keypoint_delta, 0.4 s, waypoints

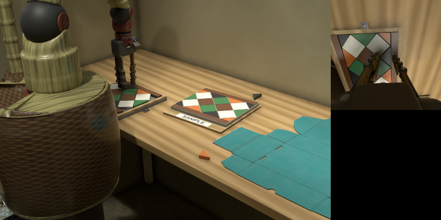R -182 662 1651, 0 100 0, 74 0 68, 41. Base. Camera 709, -2 43 90, 100 5 0

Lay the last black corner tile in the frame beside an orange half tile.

R536467492505501507495501495 B500500500
